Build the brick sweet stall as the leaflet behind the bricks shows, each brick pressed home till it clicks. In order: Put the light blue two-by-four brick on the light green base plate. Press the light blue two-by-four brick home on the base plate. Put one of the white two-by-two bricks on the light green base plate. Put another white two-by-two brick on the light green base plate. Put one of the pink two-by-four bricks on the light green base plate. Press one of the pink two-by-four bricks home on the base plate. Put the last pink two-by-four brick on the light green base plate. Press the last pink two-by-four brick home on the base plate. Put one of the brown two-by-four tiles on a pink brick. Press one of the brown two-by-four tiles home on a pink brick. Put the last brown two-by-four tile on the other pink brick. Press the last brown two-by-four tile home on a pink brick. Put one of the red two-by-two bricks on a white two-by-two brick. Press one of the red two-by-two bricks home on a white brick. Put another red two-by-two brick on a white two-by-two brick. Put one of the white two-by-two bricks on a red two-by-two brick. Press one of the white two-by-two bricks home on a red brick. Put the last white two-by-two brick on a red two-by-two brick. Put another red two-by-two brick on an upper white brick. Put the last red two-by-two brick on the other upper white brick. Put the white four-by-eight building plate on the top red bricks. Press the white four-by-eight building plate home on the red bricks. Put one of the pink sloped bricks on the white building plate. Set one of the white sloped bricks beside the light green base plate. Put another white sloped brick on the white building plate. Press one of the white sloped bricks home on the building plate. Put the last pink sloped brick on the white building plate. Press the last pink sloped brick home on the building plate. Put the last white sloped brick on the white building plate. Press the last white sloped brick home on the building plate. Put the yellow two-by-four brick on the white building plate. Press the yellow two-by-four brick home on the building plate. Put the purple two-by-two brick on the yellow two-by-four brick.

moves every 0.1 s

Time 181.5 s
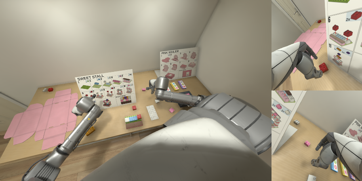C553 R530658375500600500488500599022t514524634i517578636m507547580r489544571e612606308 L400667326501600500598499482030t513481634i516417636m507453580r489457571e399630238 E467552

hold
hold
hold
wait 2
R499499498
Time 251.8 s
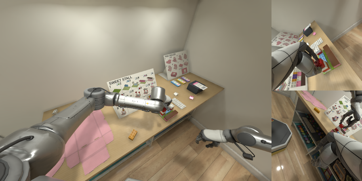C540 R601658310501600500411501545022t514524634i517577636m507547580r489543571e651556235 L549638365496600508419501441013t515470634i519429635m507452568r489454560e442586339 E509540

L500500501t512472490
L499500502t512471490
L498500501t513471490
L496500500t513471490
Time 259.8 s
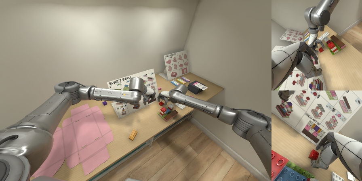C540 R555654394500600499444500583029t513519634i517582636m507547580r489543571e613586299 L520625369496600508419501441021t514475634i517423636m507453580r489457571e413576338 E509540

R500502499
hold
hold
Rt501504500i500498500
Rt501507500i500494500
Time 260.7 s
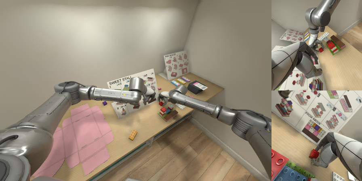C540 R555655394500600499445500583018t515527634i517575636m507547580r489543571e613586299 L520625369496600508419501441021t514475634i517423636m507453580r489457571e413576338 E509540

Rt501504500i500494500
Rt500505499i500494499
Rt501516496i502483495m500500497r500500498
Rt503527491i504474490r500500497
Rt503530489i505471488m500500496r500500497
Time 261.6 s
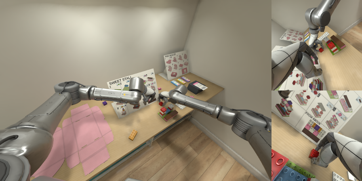C540 R555655394500600499445500583013t515530634i518571636m507548574r489543566e613586299 L520625369496600508419501441021t514475634i517423636m507453580r489457571e413576338 E509540

R499497499t503531489m500500497r500501497
R499490499t503530489m500500497r500501497
R500481499t503530489m500500497r500501497
R501471498t503530489m500500497
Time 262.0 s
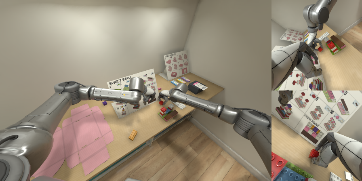C540 R555650394500600500445500583013t515530634i518571636m507548570r489545562e614585299 L520625369496600508419501441021t514475634i517423636m507453580r489457571e413576338 E509540

R501463497t504530489m500501497r500501498
R504457494t504530489r500501499
R510456489t504530489e517474494
R519470478t504530489e524478485
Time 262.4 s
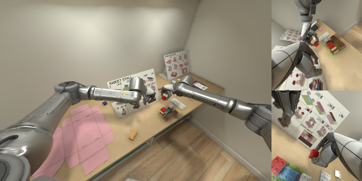C540 R558633391500600500445500583014t515530634i518571636m507549568r489546560e620576297 L520625369496600508419501441021t514475634i517423636m507453580r489457571e413576338 E509540

R527488469500501500500t504530489r500501500
R529499468t504530489
R525501472t504530489
R516505482t504530489
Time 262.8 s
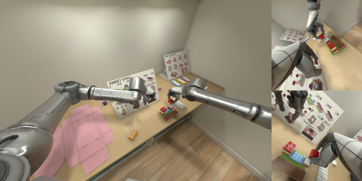C540 R568632379500600501446500584014t515530634i518571636m507549568r489547560e631572286 L519625369496600508419501441021t514475634i517423636m507453580r489457571e412576338 E509540

R507508490t504530489
R501507496t504530489
Rt504530489
Rt504530489
Rt504530489
Rt504530489
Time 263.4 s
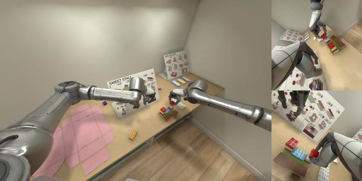C540 R570635378500600500445500584014t515530634i518571636m507549568r489547560e632573284 L520625369496600508419501441021t514475634i517423636m507453580r489457571e413576338 E509540

R500501499500502500500t504530489
R500503498500504500500t504530489
R500505498500504500500t504530489
R500506499t504530489
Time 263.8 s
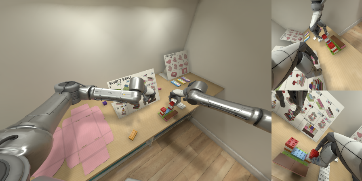C540 R570636377500600500449500586014t515530634i518571636m507549568r489547560e632574283 L520625369496600508419501441021t514475634i517423636m507453580r489457571e413576338 E509540

R500505499t504530489
R499503499t505530489
R498500498t505530489
R499500498t505530489
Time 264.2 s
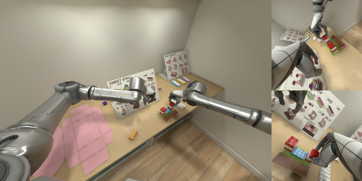C540 R570638377500600500449500586014t515530634i518571636m507549568r489547560e632576283 L520625369496600508419501441021t514475634i517423636m507453580r489457571e413576338 E509540

Rt505530489
R501499500
hold
R499499501
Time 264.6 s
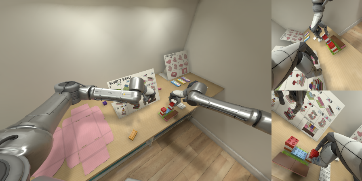C540 R570638378500600500449500586014t515530634i518571636m507549568r489547560e632575283 L520625369496600508419501441021t514475634i517423636m507453580r489457571e413576338 E509540

R497499501
R496500500
R497500497
R498500495
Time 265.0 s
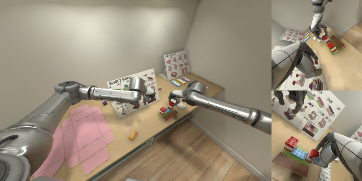C540 R569638378500600500449500586014t515530634i518571636m507549568r489547560e632576283 L520625369496600508419501441021t514475634i517423636m507453580r489457571e413576338 E509540

R501500496
R502500498
hold
R500500501
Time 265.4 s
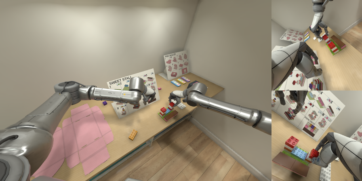C540 R570638377500600500449500586014t515530634i518571636m507549568r489547560e632576283 L520625369496600508419501441021t514475634i517423636m507453580r489457571e413576338 E509540

R499502501
R499505500
R499509498
R499512497 L499499500
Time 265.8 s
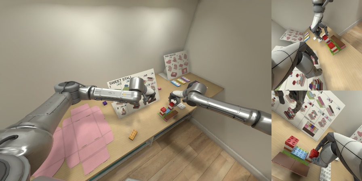C540 R570639378500600500449500586014t515530634i518571635m507549568r489547560e632577283 L520625370496600508419501441021t514475634i517423636m507453580r489457571e413576339 E509540

R499510498
hold
R499510497t503530489
R498509497t503530489
R499509498t503530489
R501508499t503530489
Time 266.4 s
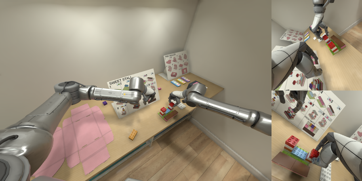C540 R570639378500600501449499586014t515529634i518570635m507549568r489547560e632577283 L520625370496600508419501441021t514475634i517423636m507453580r489457571e413576339 E509540

R500503499t503530489
R499499499t503530489
R499498499t503530489
R499498499t503531489
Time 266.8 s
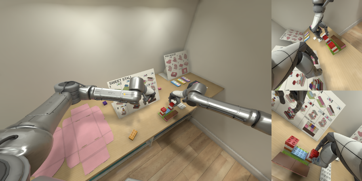C540 R570639377500600500449500586014t515529634i518570635m507549568r489547560e632576283 L519625370496600508419501441021t514475634i517423636m507453580r489457571e413576338 E509540

Rt503531489
Rt503531489
Rt503531489
Rt503531489
Rt503531489
R498499500t503531489
Rt503531489
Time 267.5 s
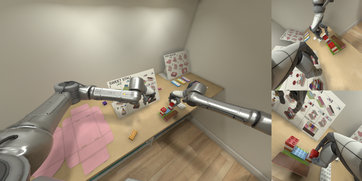C540 R570639377500600500449500586014t515529634i518570635m507549568r489547560e632576283 L519625369496600508419501441021t514475634i517423636m507453580r489457571e413576338 E509540

Rt503531489
Rt503531489
Rt503531489
Rt501516496i501485495
Rt500499500i500499500
Ri500501500
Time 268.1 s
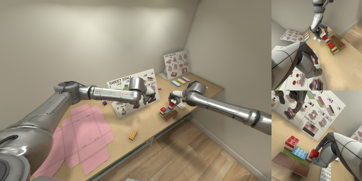C540 R570639378500600500449500586015t515528634i517571635m507549568r489547560e632576283 L519625369496600508419501441021t514475634i517423636m507453580r489457571e413576338 E509540

hold
Rt500500499i500501500
hold
Rt499496500i500504500m500500501
Ri500505500m500499506r500498505
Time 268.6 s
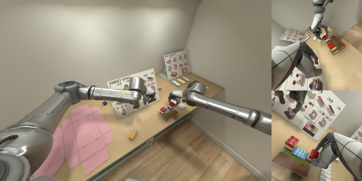C540 R570639378500600500449500586019t515526633i517574636m507549568r489547560e632576283 L519625369496600508419501441021t514475634i517423636m507453580r489457571e413576338 E509540

Ri499504500m500498508r500497507
Rt500500501m500498508r500497507
R499495499t500501500i499500500m500500506r500499506
R499490499m500500504
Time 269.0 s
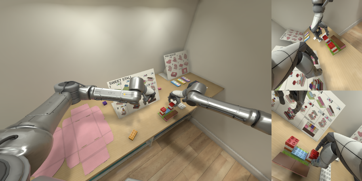C540 R570638378500600500449500586022t514524634i516577636m507547578r489544569e632576283 L519625369496600508419501441021t514475634i517423636m507453580r489457571e413576338 E509540

R499482499r500500503
R499476499m500500502
R500472499
R500470499
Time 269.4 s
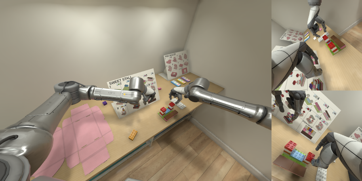C540 R570628377500600500449500586022t514524634i516578636m507547580r489544571e633572283 L519625369496600508419501441021t514475634i517423636m507453580r489457571e413576338 E509540

R499475499
R499487499
R499496499
hold
hold
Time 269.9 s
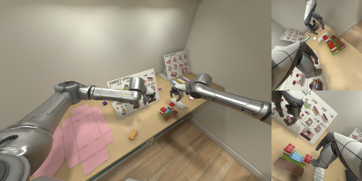C540 R570624378500600500449500586022t514524634i516578636m507547580r489544571e634568283 L519625369496600508419501441021t514475634i517423636m507453580r489457571e413576338 E509540

Rt500499500i500501500
Rt498492502i499510502
Rt496480502i499523501
Rt496473500i500526500
Rt496474498i501524497
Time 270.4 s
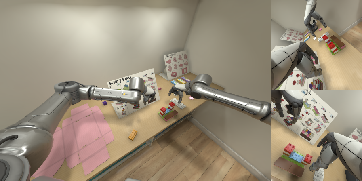C540 R570624378500600500449500586056t510502636i516602637m507547580r489544571e634568283 L519625369496600508419501441021t514475634i517423636m507453580r489457571e413576338 E509540

hold
hold
hold
hold
R501495500500503500500t501505501i500497501
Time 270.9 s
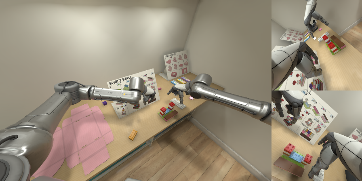C540 R570624378500600500449500586073t509490633i516612634m507547580r489544571e634568283 L519625369496600508419501441021t514475634i517423636m507453580r489457571e413576338 E509540

R502492502500506500500t501508501i500493501
R504494504500510500500t502511501i500490501e498499503
R506500505500513500500t502510500i500489500e497504503
R508505506500516500500t502509499i500490499e496508503
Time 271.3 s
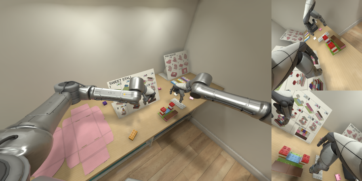C540 R572623380499600500463500593054t511503634i517599636m507547580r489544571e634568284 L519625370496600508419501441021t514475634i517423636m507453580r489457571e413576338 E509540

R509507507500518500500t499500500i500498500
R509508508500519499500t500511500i500488500m500500498r500500498
R509509508500520499500t500502500i499497499m499500500r500500501
R509510508501520499500i500497498r500500501
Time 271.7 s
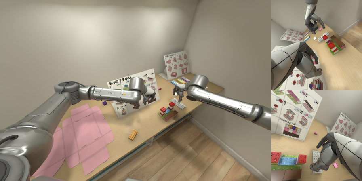C540 R576626383499600499487501599042t512510634i516590635m507547579r489544570e631573285 L519625369496600508419501441021t514475634i517423636m507453580r489457571e413576338 E509540

R509509508501520499500t499500500i500499499m500500501r500500501
R509509508500520499500t500511500i501489499m500500498r500500497
R509509507500519500500t500500498i500502500m501500500r500500499
R509509508501519500500t500498498i500505500m500500501r500500501
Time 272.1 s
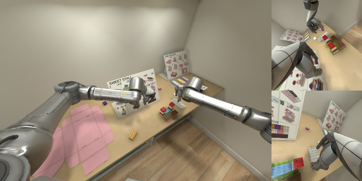C540 R581631387499600500518501598038t513513633i517588634m507547579r489543570e628579287 L519625369496600508419501441021t514475634i517423636m507453580r489457571e413576338 E509540

R509509508501519499500r500500502
R509509508500520499500
R509509508500520499500e485508513
R509509508500519499500
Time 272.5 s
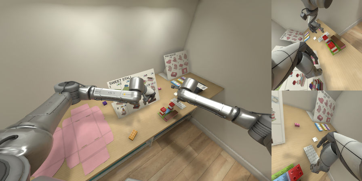C540 R585635391500600500545500589045t512509632i516593634m507547581r489543572e623583291 L519625369496600508419501441021t514475634i517423636m507453580r489457571e413576338 E509540

R510508508500519499500
R509509507500520500500
R509509507500520500500
R509509507500519499500
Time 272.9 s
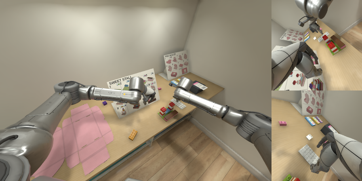C540 R589639394499600499568501573045t512509632i516593634m507547581r489543572e616586296 L519625369496600508419501441021t514475634i517423636m507453580r489457571e413576338 E509540

R508509507500517499500
R507510506500516499500
R506510505500514499500
R505511504501510499500e486503509
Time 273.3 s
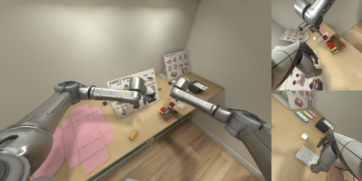C540 R592643397500600499582501557045t512509632i516593634m507547581r489543572e609589300 L519625369496600508419501441021t514475634i517423636m507453580r489457571e413576338 E509540

R503512502501506499500
R501508500500503500500
R500502499500501500500
hold
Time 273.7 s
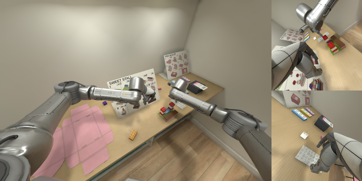C540 R593646397500600500585500553045t512509632i516593634m507547581r489544572e607590301 L519625369496600508419501441021t514475634i517423636m507453580r489457571e413576338 E509540

hold
R500505499
R500512498
R501518498
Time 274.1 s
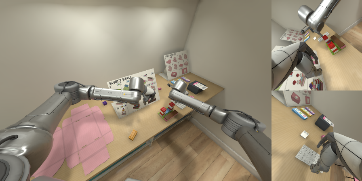C540 R593650397500600500585500553045t512509632i516593634m507547581r489543572e607591301 L519625369496600508419501441021t514475634i517423636m507453580r489457571e413576338 E509540

R501519498
R500517498
R499512499
R499507499
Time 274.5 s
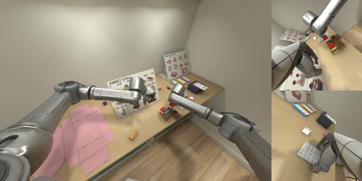C540 R593657397500600500584500553045t512509632i516593634m507547581r489544572e605595300 L519625369496600508419501441021t514475634i517423636m507453580r489457571e413576338 E509540

R500504499
hold
hold
Rt500501498i500498498
Rt501505495i500495495
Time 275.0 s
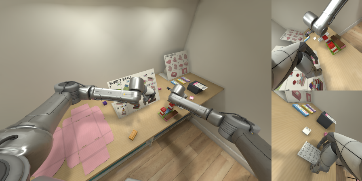C540 R593657398500600500585500553045t512509632i516593634m507547581r489543572e605595300 L520625370496600508419501441021t514475634i517423636m507453580r489457571e413576338 E509540

Rt502508492i500491492
R499501499t502510492i500490492
Rt501508496i500497499
Rt500504503i501497503m500500498r500500499
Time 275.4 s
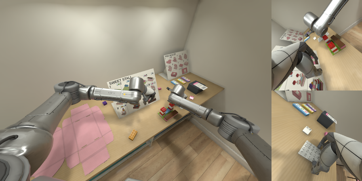C540 R593658397500600500585500553033t514517624i516586626m507547581r489543572e604595300 L519625369496600508419501441021t514475634i517423636m507453580r489457571e413576338 E509540

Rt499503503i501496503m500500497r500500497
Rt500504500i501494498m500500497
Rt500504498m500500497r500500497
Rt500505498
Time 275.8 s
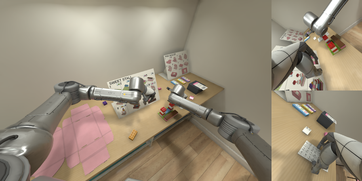C540 R593657398500600500585500553033t514517627i516585627m507547578r489544569e604595300 L519625370496600508419501441021t514475634i517423636m507453580r489457571e413576338 E509540

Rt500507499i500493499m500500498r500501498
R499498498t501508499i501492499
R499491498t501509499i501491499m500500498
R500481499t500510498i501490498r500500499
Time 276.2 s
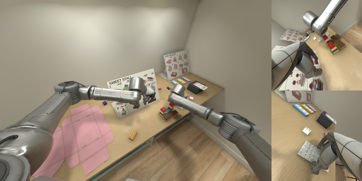C540 R593655397500600500584500554029t514519626i517582626m507547575r489545567e605595300 L519625369496600508419501441021t514475634i517423636m507453580r489457571e413576338 E509540

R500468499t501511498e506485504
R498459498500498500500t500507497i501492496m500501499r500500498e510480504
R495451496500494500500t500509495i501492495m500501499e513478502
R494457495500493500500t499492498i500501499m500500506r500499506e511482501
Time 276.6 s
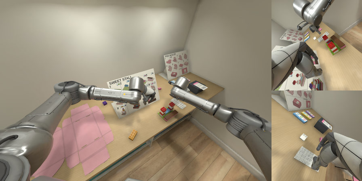C540 R592639396500600500582500558012t516531621i518570621m507548573r489544565e610588300 L519625369496600508419501441021t514475634i517423636m507453580r489457571e413576338 E509540

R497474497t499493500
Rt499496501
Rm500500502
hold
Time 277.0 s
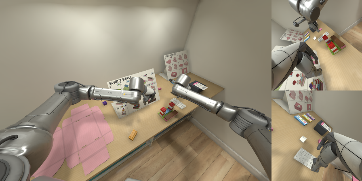C540 R592635396500600500581500559019t516525622i517575623m507547580r489543572e612585300 L519625369496600508419501441021t514475634i517423636m507453580r489457571e413576338 E509540

hold
R500505499t500497500i500503500
R501512500500501500500t499494500i499507500
R502518501500502500500t498491503i499510503
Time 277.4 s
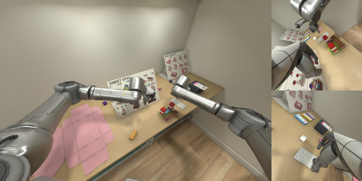C540 R592639397500600500581500559025t515522622i517579623m507547580r489543572e611586300 L519625369496600508419501441021t514475634i517423636m507453580r489457571e413576338 E509540

R502520502500503500500t497487507i499510506
R502519502t497486509i500511509
R501514501t497489507i500505507
R500507500t499497504i500505505
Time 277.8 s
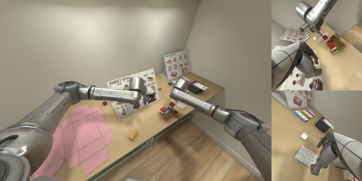C540 R593646397500600500582500557046t512507632i516591633m507547580r489543572e608590300 L519625369496600508419501441021t514475634i517423636m507453580r489457571e413576338 E509540

R500502499500501500500
hold
hold
R499505499
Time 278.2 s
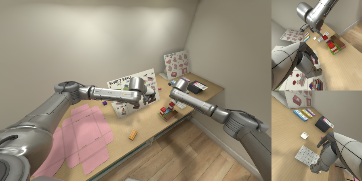C540 R593646398500600500583500556045t512509633i516594634m507547580r489543572e608590300 L519625369496600508419501441021t514475634i517423636m507453580r489457571e413576338 E509540

R499511499501500500500
R499517499
R500519499
R499517499e493506502
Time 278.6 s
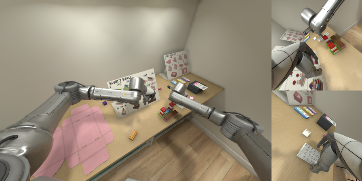C540 R593654398500600500583500556045t512509633i516594634m507547580r489543572e606594300 L519625369496600508419501441021t514475634i517423636m507453580r489457571e413576338 E509540

R499513499e494503502
R499508499
R500504498
R500502498
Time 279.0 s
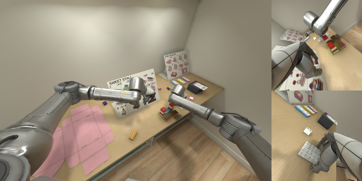C540 R593657398500600501583500556045t512509633i516594634m507547580r489543572e605595300 L519625369496600508419501441021t514475634i517423636m507453580r489457571e413576338 E509540

hold
hold
Rt500501498i500498498
Rt501505495i500494495
Rt502508492i500491492
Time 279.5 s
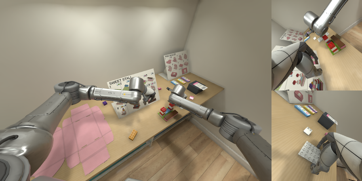C540 R593657398500600501583500556043t512510631i516592632m507547580r489543572e605595300 L519625370496600508419501441021t514475634i517423636m507453580r489457571e413576338 E509540

Rt502510491i500490491
Rt501508496i500497498
Rt500504503i501497503m500500499r500500499
Rt499503504i501495504m500500497r500500497
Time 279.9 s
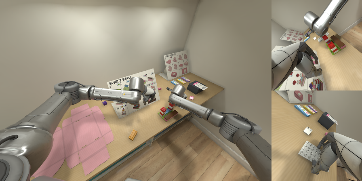C540 R593657398500600501583500556032t514518626i516585628m507547580r489543571e605595300 L519625369496600508419501441021t514475634i517423636m507453580r489457571e413576338 E509540

Rt500506500i501491498
Rt500504498i501494497m500500497r500500497
Rt500504497m500500498r500501498
Rt500506498
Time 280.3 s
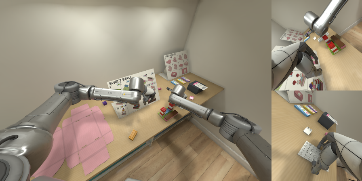C540 R593657398500600500583500556033t514516626i517584627m507547576r489544568e605595300 L519625369496600508419501441021t514475634i517423636m507453580r489457571e413576338 E509540

Rt500507499i500493499m500500499r500501499
Rt500508499m500500499r500500499
Rt501509499i501491499m500500498
Rt500510498i501490498r500500499
Rt501511498r500500498
Rt501512498i502488497m500500499
Rt501513498
Rt501514498i502487497m500501498r500501499
